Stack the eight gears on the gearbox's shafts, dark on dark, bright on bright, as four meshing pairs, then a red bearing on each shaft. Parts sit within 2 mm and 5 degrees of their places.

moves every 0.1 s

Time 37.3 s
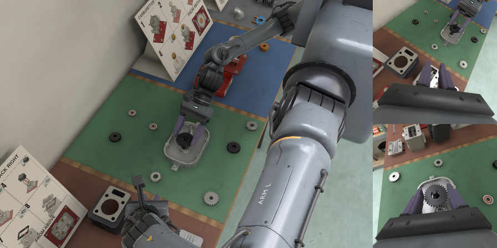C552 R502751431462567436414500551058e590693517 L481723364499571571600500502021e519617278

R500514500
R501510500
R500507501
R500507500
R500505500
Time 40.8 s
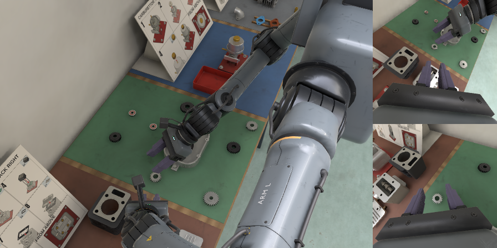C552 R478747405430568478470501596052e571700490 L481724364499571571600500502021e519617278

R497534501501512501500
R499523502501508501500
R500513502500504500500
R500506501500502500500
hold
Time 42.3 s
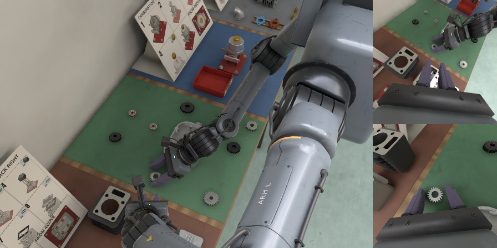C552 R478764404428567486481500598052e570702481 L481723364499571571600500502021e519617278

R500500500500500500475
R500500500
hold
hold
hold
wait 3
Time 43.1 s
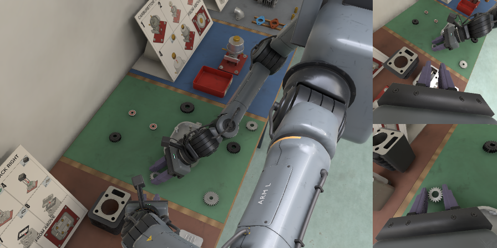C552 R478764404428567486481500598038e570702481 L481723364499571571600500502021e519617278

R501488502500497500500
R504475505500494500500
R510466514500488500500
R517462521500484500500
R523464528500482500500
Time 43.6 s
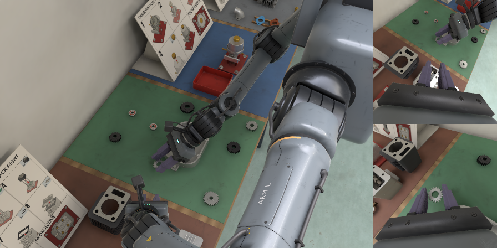C552 R481752408430567477468500595037e574700496 L481723364499571571600500502021e519617278

R526469532500481500500e527486548
R528474535500481500500
R530479537500481500500
R530485539500481499500
R530491539499482499500
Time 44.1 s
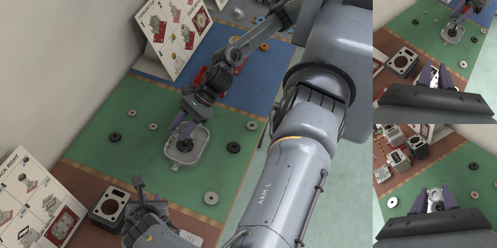C552 R497737430444568453435499576037e587688522 L481723364499571571600500502021e519617278

R526500532499485499500
R520507523500488499500
R510509512500492500500
R504508505500496500500
R501505501
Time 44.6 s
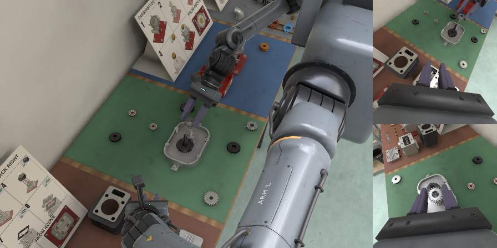C552 R506739441454568443422500562037e593680531 L481723364499571571600500502021e519617278

R500502500
hold
hold
hold
R501502500
R501505500
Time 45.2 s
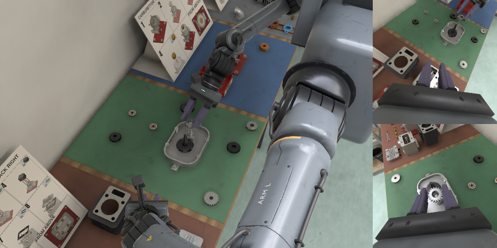C552 R506740441454568443422500562037e593680531 L481723364499571571600500502021e519617278

R501510501
R500513500
R500514500
R500514500
R500514500
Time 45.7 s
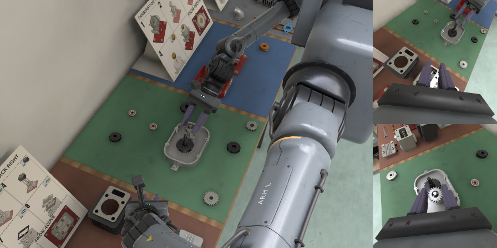C552 R506748441454568443422500562037e594683529 L481723364499571571600500502021e519617278

R500514500
R500512500
R501509500
R501507500
R500507500
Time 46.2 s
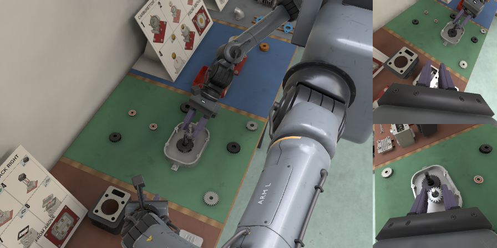C552 R506753441454568443422500562037e594685528 L481723364499571571600500502021e519617278

R500506500
R500503500
hold
R500501500
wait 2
R500501500500499500510
R500501500500499500508
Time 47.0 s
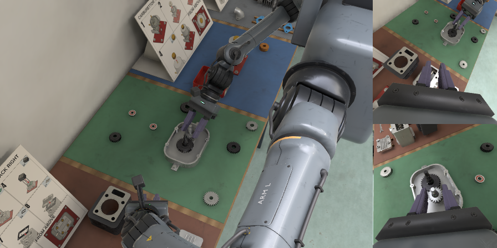C552 R506755441455568442421500562037e594685527 L481724364499571571600500502021e519617278

R500501500500500500500
hold
hold
hold
hold
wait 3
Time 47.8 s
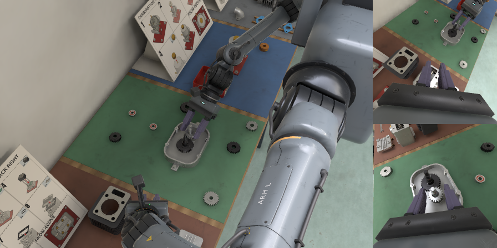C552 R506755441455568442421500562045e594685527 L481723364499571571600500502021e519617278

R504491506 L503499511500501500500
R508483514500501500500 L506499524500504500500
R515479527501502500500 L509502539501508500500
R521478535501503499500 L511506547501511500500
R524478539500503499500 L512508549500512500500
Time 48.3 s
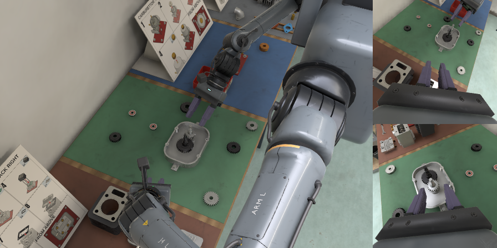C552 R511747449453568443423500563045e602677535 L484724377505570571600500493021e516632279

R524479539500503499500 L512509549500512500500
R524480539500503499500 L512509549500512500500
R523480539500503500500 L512510549500512499500
R524481539501504500500 L512511548500512499500
R524482540501504499500 L512511548500513500500
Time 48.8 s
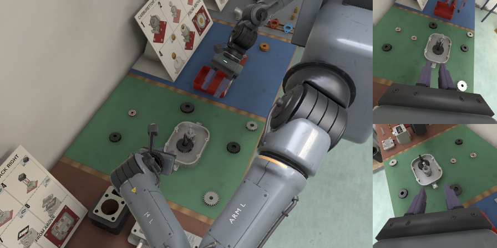C552 R524736471451569447427500568045e620657544 L490729404522569569596499471021e507663294

R524482540500503499500 L512511548500513500500
R524482541500503500500 L511511548500512500500
R525483540500503500500 L512512547500512500500
R524485539500503499500 L512513547500512500500
R519488533501503499500 L511512547501512500500
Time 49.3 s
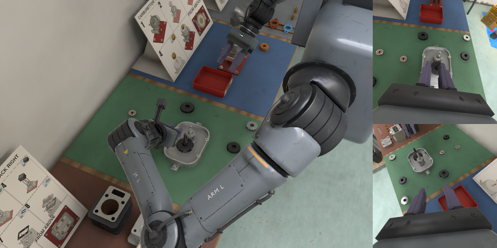C552 R537726494448570451432500573045e635633546 L496736430538569562586499449021e496678323

R514492525 L511512547501512500500
R510497516500501500500 L511514546500512500500
R506500510 L511514546500512500540
L511514546500512500540e492492564
L511515546500512500540e492482566
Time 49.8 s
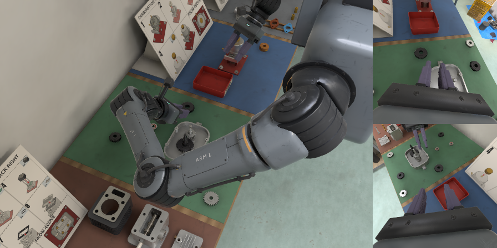C552 R543723504447571453434500575045e638626545 L502743457552568552571499430021e489680356

L510517545501512500540e495475570
L510519543500511500540e504473573
L507518534500509501529e513479566
L504515525500507501500e520484553
L502512513500504501500e516492535
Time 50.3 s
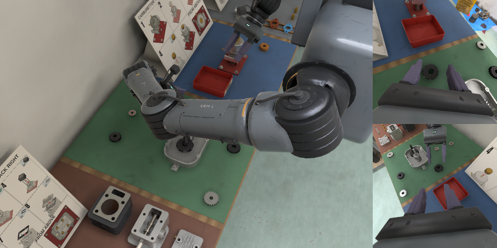C552 R543723504447571453434500575045e638626545 L507753480562567540554500416062e493668393

L500508506500502501500e511497518
L500505501e505500508
Le500500502
L500500501500500500500
L499500500
